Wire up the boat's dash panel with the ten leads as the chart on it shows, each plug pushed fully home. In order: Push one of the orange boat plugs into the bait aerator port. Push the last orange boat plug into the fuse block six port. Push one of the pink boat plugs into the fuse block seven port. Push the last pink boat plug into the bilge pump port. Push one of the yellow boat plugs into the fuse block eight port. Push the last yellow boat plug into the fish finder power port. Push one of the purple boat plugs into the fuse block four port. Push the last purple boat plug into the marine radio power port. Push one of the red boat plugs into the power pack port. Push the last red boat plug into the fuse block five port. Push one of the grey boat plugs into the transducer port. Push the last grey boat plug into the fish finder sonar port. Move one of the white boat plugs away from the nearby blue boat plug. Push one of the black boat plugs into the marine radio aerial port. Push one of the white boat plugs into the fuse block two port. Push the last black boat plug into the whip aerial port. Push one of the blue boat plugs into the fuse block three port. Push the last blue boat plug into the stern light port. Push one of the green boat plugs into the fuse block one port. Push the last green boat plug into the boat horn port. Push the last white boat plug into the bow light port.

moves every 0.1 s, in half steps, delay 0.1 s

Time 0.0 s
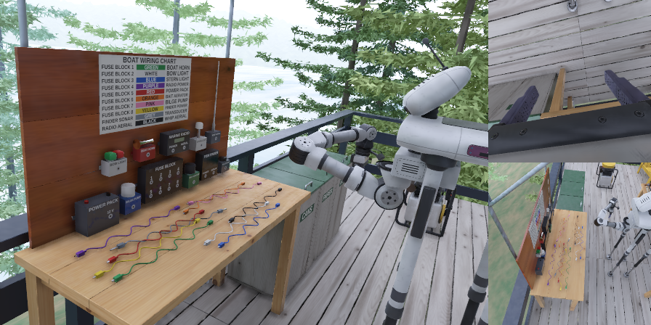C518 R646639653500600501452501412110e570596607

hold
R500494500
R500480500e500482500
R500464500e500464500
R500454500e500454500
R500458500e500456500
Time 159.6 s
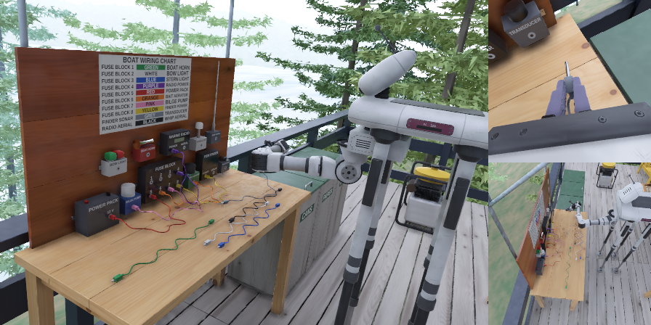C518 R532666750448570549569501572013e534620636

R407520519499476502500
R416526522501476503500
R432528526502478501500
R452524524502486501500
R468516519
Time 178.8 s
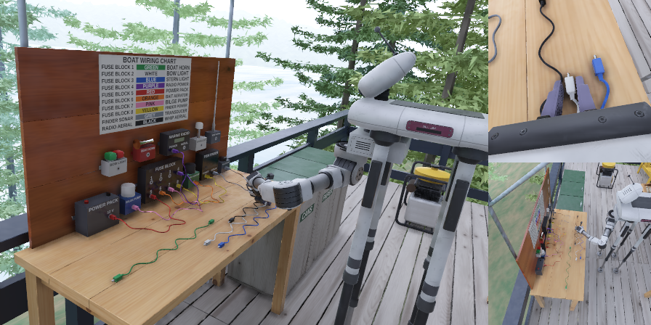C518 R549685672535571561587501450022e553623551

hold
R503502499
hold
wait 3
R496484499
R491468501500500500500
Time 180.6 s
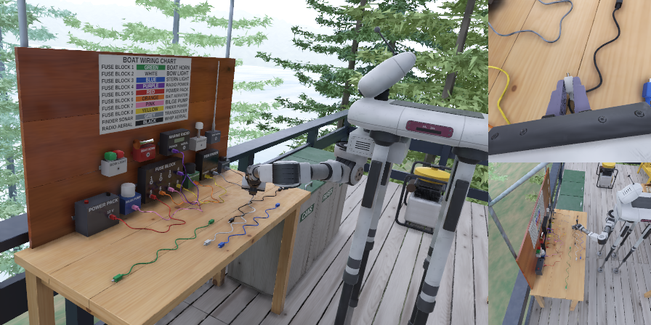C518 R528677679499571570600501501013e547598559

R459524514502466501500e485522518
R465532509502472501500
R477530505500482500500
R489520502500492500513
R497512501
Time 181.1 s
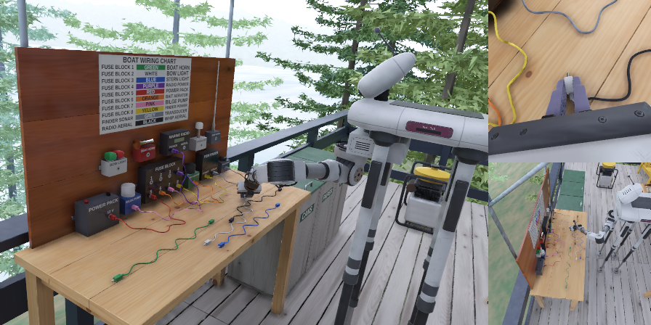C518 R520683682482571569597501524013e545606560

hold
hold
hold
hold
R503498499
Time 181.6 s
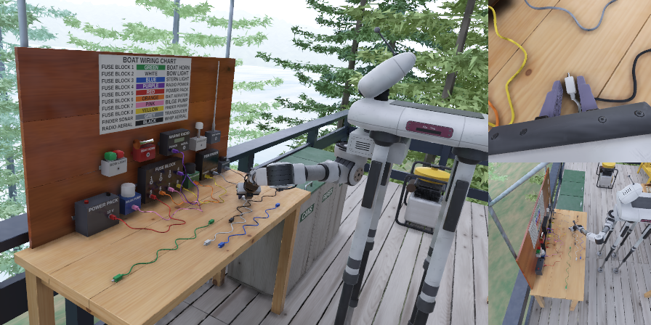C518 R519684682482570569597501525026e545609560

R502480494
R502460488
R505452480e516442484
R508454475e521440482
R507458473e525444483
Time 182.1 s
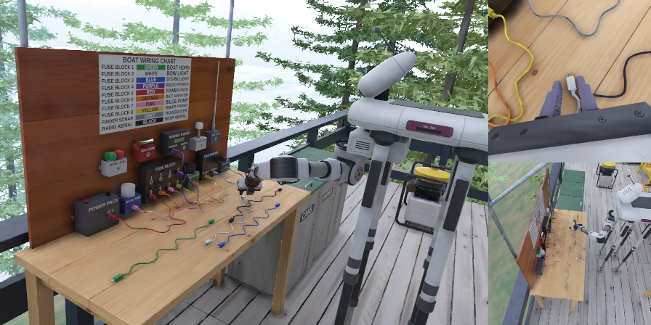C518 R520677679482571568597501525026e547601558

R506466475e524454485
R503480484e515470492
hold
hold
hold
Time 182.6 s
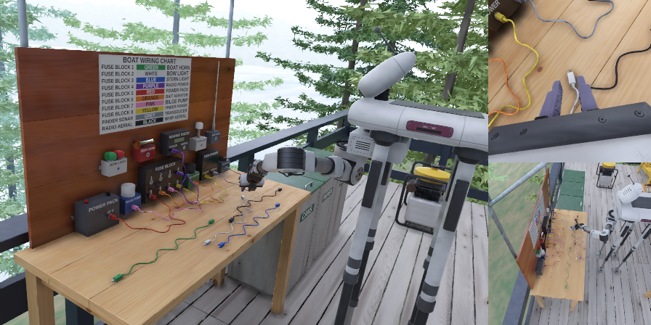C518 R521671675482571568597501525026e552592555

R518496515500508500500
R536492531500518500500
R552490547500522500500e478480539
R559492556500522500500
R566492560500522500500
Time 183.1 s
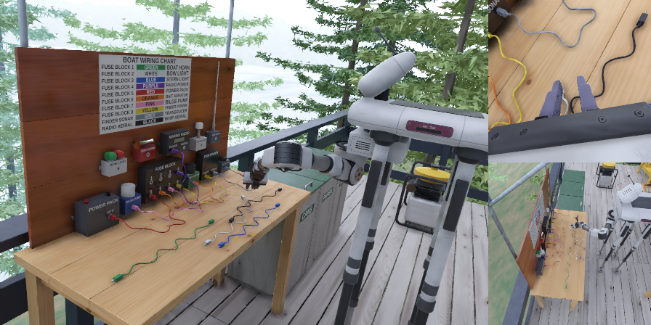C518 R531669684491571570599501511026e548589562

R566494560500522500500
R566500560500524500500
R567504558500524500500
R565508558500522500500e469510561
R565512558500522500500
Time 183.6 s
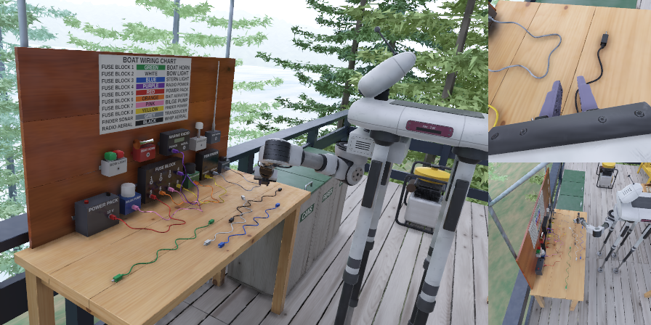C518 R546669698504571571600501493026e541591572

R565516558500522500500
R562518555500522500500
R552516545500522500500
R537512534500520500500e488500553
R520504517501512498500
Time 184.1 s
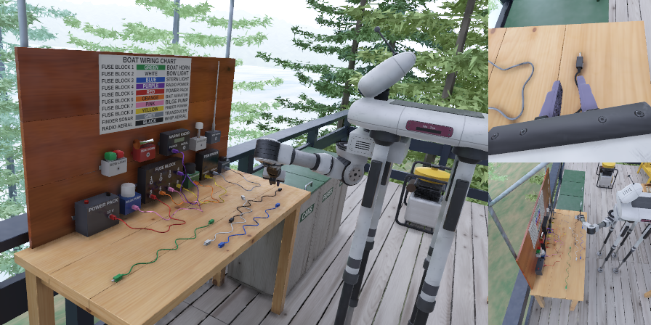C518 R562674712519571568596501472026e533595592

hold
R500500500500502500500
R500500500
hold
R501500503500500500496
R510506514500508500500
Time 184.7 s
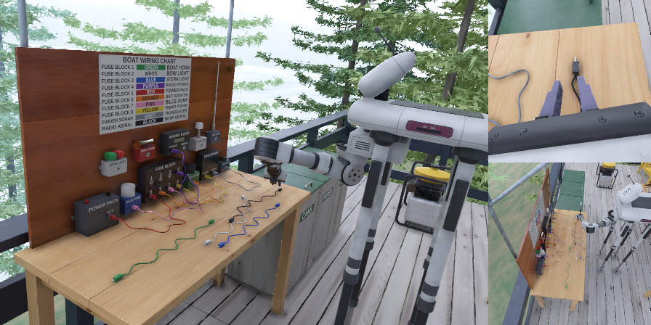C518 R563674713521571567595501469026e533595593

R518512527500516500500
R525516534500520500500
R525518534500520500500
R522522529501520498500
R519528525501520498500
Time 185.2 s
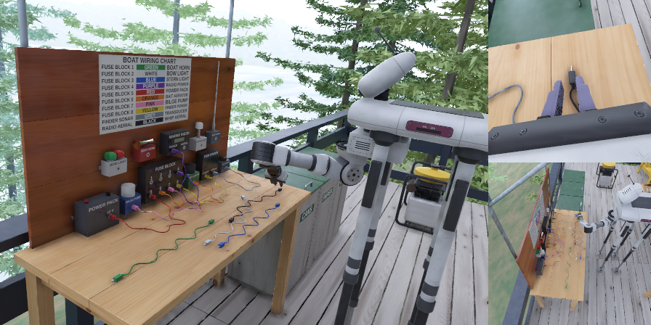C518 R567677719529571564590501457022e531602600

R511536516500512500500
R507538511
R503524505
hold
hold
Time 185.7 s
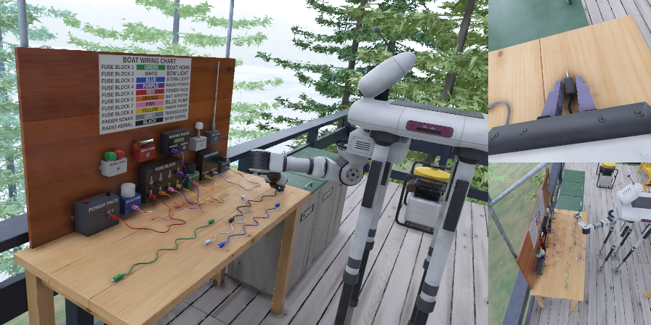C518 R570685723535571561586501449022e530611605

hold
R498500499
R496500501500500500478
hold
hold
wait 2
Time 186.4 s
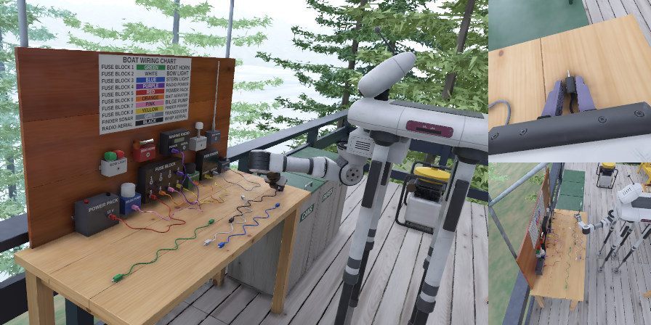C518 R570685723535571561586501449015e530611605

hold
R500498500500498500500
R496484499500488500500
R491466497500478500500
R485442493500472500500
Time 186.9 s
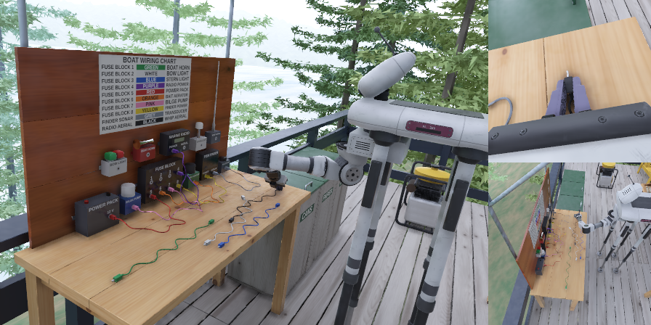C518 R569683723532571563589501454013e530609605

R481424487500470500500
R471412480500468500500
R462408475500468500500e519450439
R453406469500468500500e518474428
R448408466500468500500e519490426
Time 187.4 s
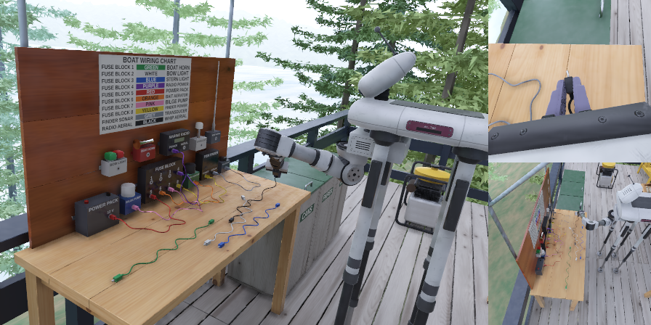C518 R562661718513571569598501480013e534588598

R447410463501468498500e522490429
R447414463501470498500e521498433
R439418461500470500500e521498437
R433424461500468500500e525486445
R426430458500468500500e527482452
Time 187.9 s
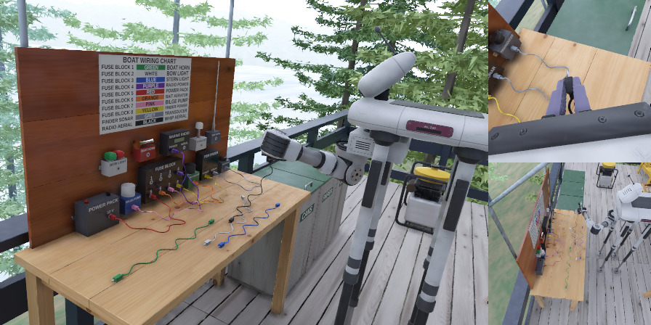C518 R547639708494571571600500508013e539586580

R418438455500468500500e519504456
R410450455500468500500e516510459
R406458453500468500500
R406462453499468502500
R404462453499470502500
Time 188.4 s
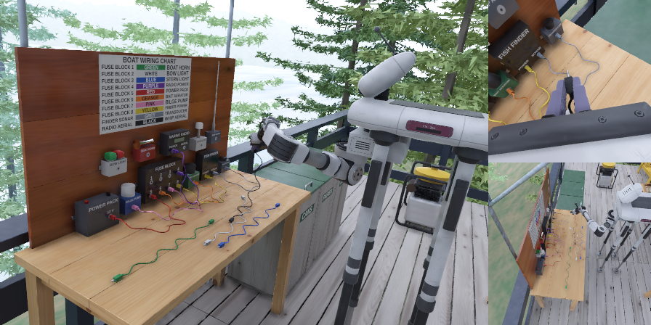C518 R524625696474571566593500537013e545585569

R402466454500468500500
R402470454502468501500
R402476454502468501500e499518491
R398484451500468500500e493524496
R396496452500468500500e493514502
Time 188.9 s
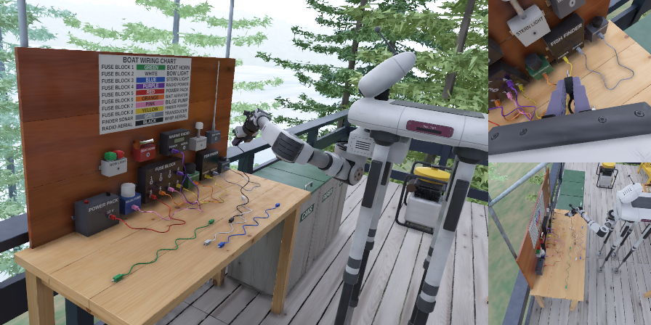C518 R499617684457570557579499561013e548583564

R397502455499468502500
R398510457499468502500
R398516459500468500500
R395522467500470500500
R396524477499474502500
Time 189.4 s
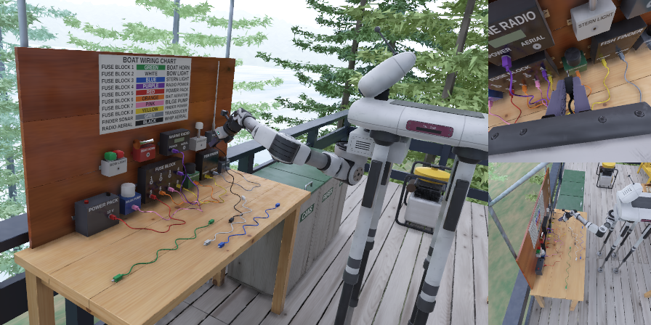C518 R472619672443571542559499581013e546585567

R410526497499484502500
R428526514
R449520521
R466514518
R484506511
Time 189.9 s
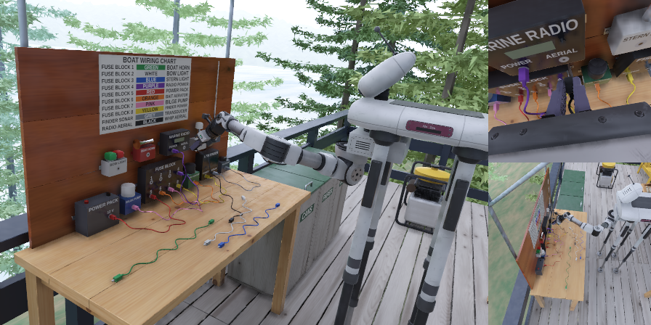C518 R453625673439570536551500586013e540589577

hold
hold
R502500501
R500502500
R491504501
R484504503500498500500
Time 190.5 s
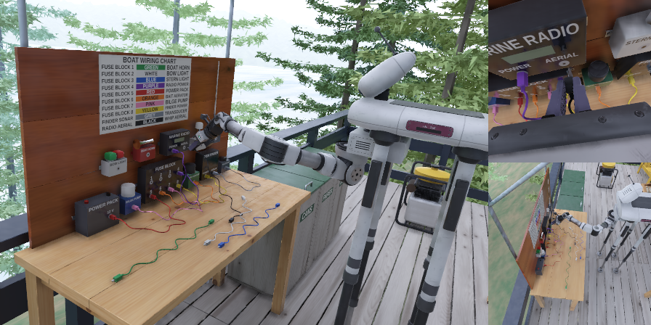C518 R451626673439570536551500586013e538590578

R481504506
R484500509
R487500508
R491500508
R492500506
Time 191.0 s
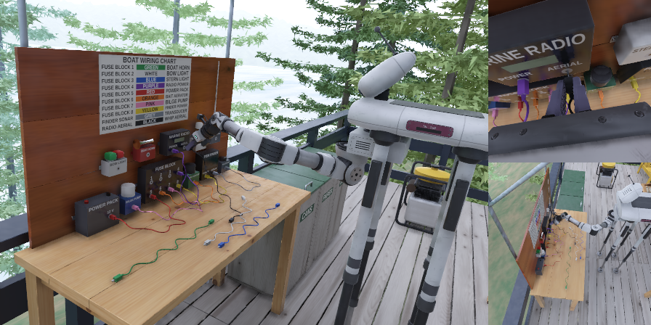C518 R447627675438571535550500587013e537591582

R492500506
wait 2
R497500503
hold
R497500503
R492500506
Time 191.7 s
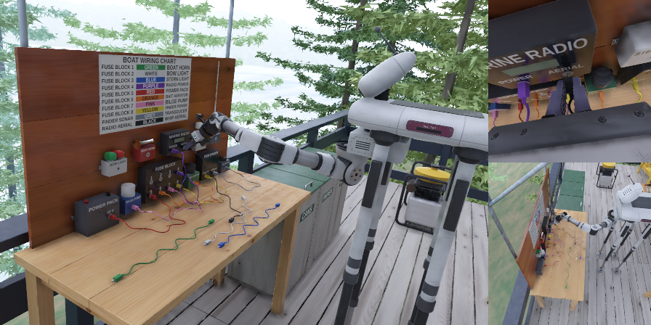C518 R446627675439571535550500587013e536592583

R489500509
R484502511
R480502514
R478504516
R478504514
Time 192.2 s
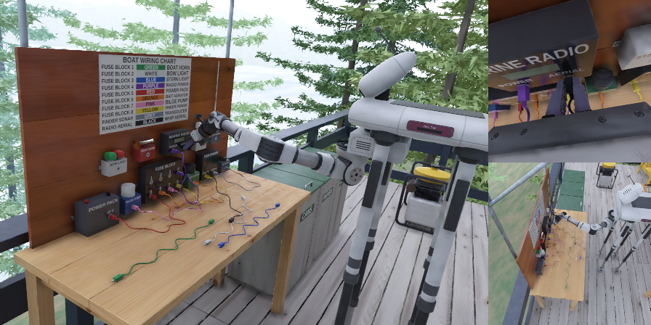C518 R444627676439571535550500587013e536592586

R478504514
hold
hold
R486504510
R491502508
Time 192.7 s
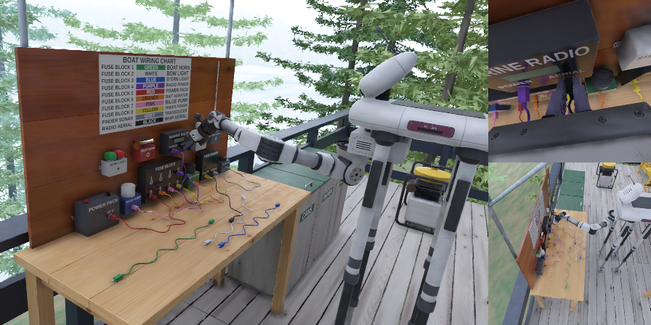C518 R444627676439572534550501587013e535592586

R497500503
R502498501
R504498501
hold
hold
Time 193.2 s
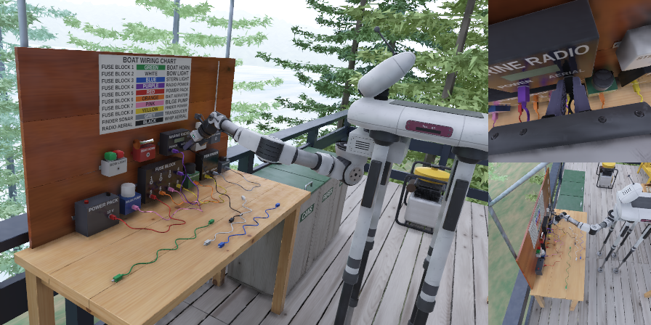C518 R444627676438571535550501587013e536592585

R504498501500502500513
hold
hold
hold
R501498496
R512488489
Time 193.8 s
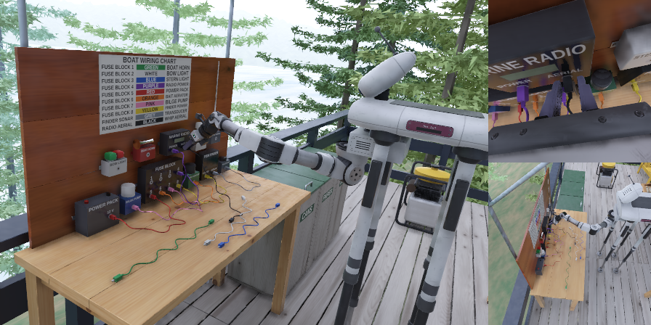C518 R445626677439571535550501586026e536592585

R531476483
R556474477500506500500
R577488473500510500500
R589516473500514500500
R598536478500514500500
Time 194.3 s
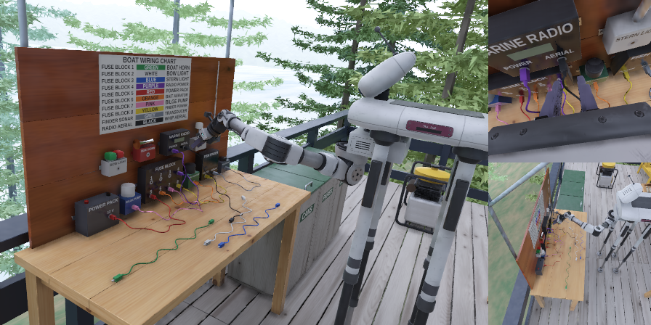C518 R458622671440570538554501584026e540589575

R599552483498516499500
R596560484499516497500
R594564483501514498500
R594564485501514498500
R594566490500516500500
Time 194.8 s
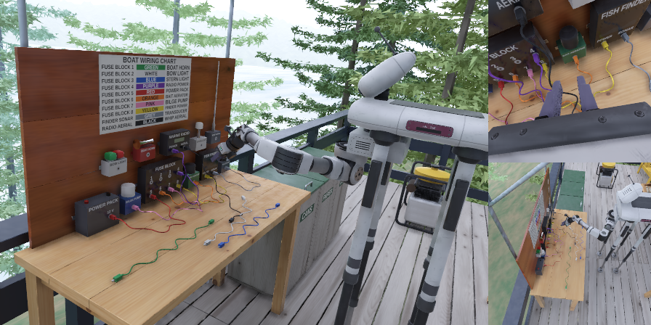C518 R483636667445570546565501576026e549593558

R590570495498516499500
R587576500499514497500e516536472
R581578504501514498500e513536479
R578582507500514500500e508548484
R572584512500516500500
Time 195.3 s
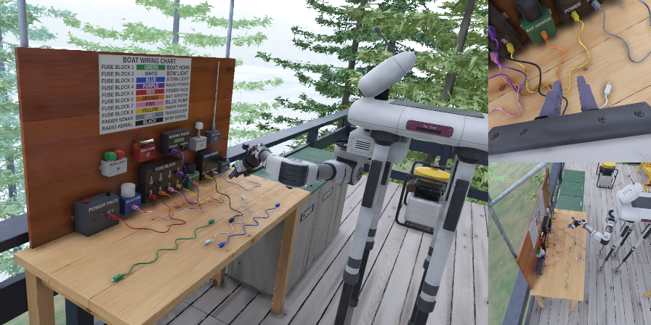C518 R506655667452570553574501567026e554602549

R567578514498516499500
R561574512498514499500
R547556510500514500500
R533538507501514498500
R518520504
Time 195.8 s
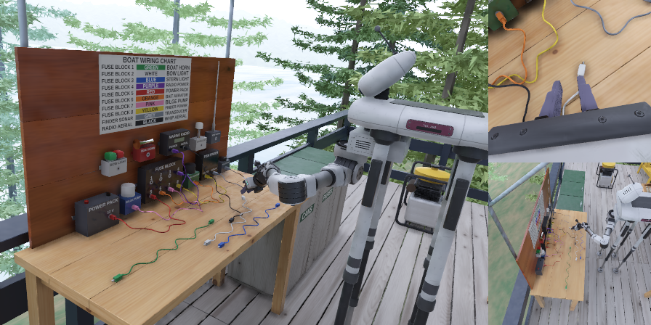C518 R521673670459570558583501556026e555616547

hold
hold
hold
R496502513500510500496e489480509
R491506527500520500500e479468518
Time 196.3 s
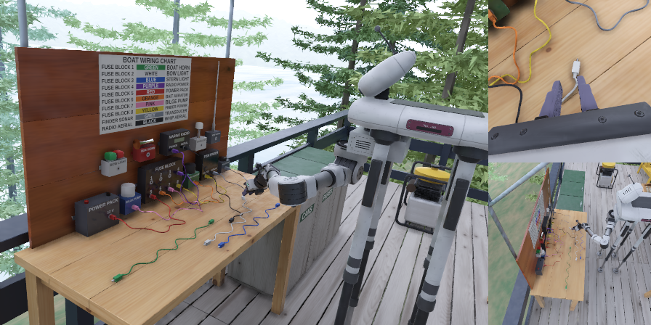C518 R523674670462571559584500554026e556618547

R489510532500524500500e475466525
R492510531500524500500e475464530
R492512529499524502500
R493516527500524500500
R494520523500524500500
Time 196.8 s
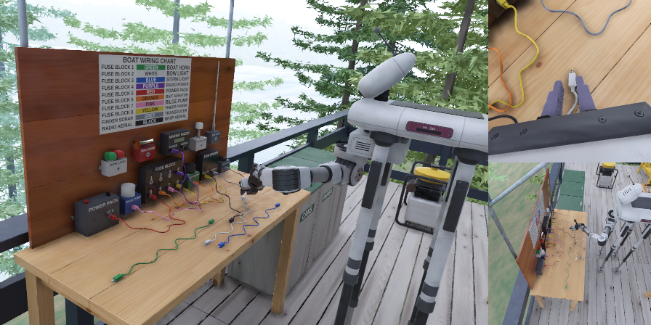C518 R520678679476571566595501533022e548607556

R497524520500524500500e477462537
R497528514e482486528
R497528508e490510511
R499520502
hold
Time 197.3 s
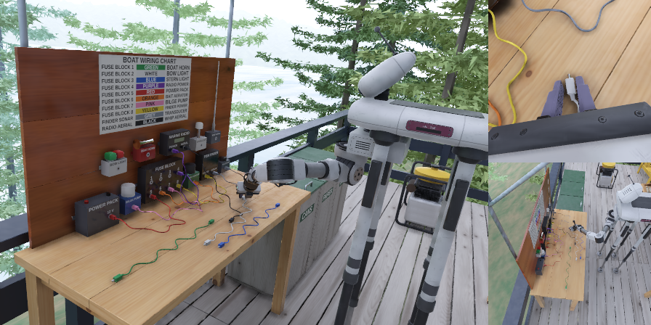C518 R519684682484571569597501522022e545604561

hold
hold
R503500499
R503500499502502501478
hold
R500502500500500500500
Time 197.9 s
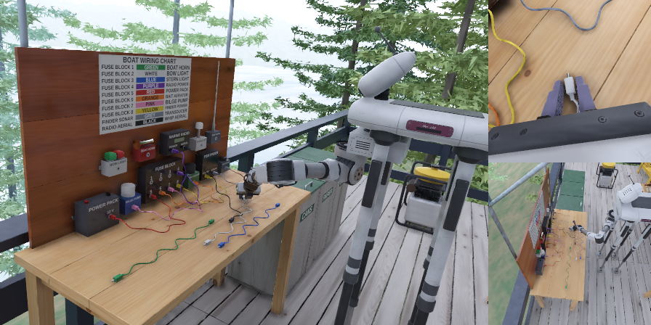C518 R520684682484570569598501522022e545605561

R500500500
hold
hold
hold
hold
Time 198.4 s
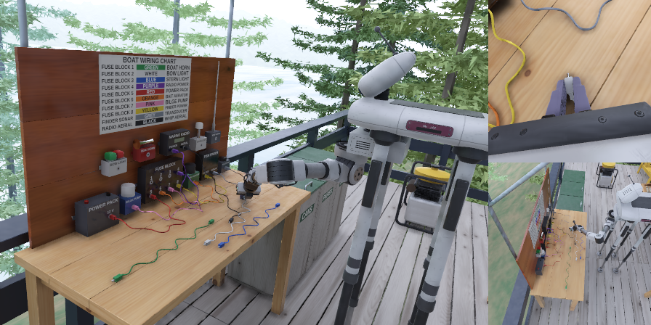C518 R520684682484571569598501522013e545605561

hold
hold
R502484494500492500500
R502466488500484500500
R502444475500480500500
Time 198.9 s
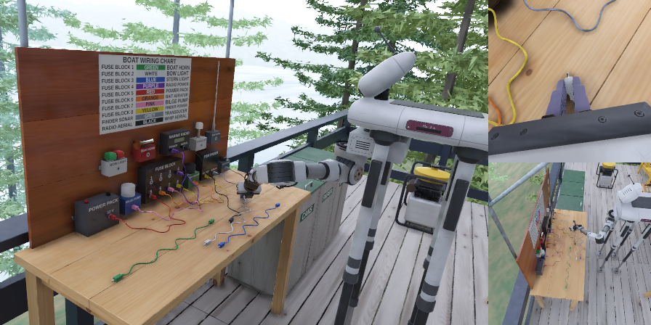C518 R520682681481571568597501525013e545606560

R502432463500478500500
R497426440500478500500
R491428421500480500500e567438440
R485438406500480500500e580426438
R480448403500480500500
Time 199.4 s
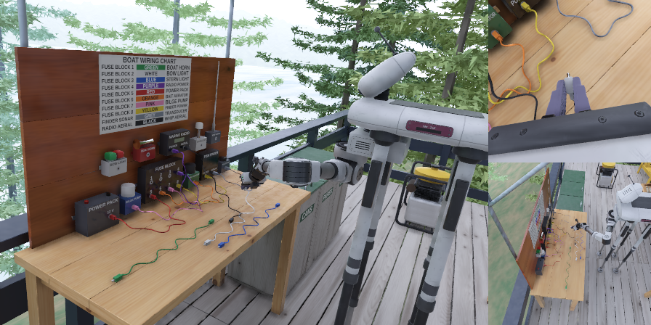C518 R519665667469571564590501543013e557599547

R468454401500480500500
R455460401500480500500
R442468404500480500500e567492459
R431474409502480501500e549514468
R423480415502480501500e532514479
